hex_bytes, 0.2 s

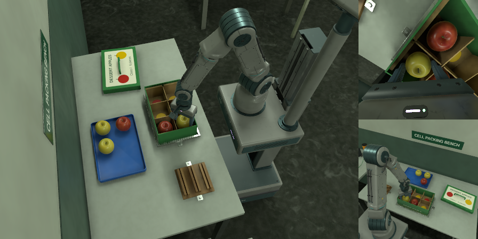R 23 1136 752, 0 100 0, -88 0 47, 69. Base. Camera 1205, 0 83 55, 100 0 0

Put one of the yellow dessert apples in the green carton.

80380387F80080080070E800800800
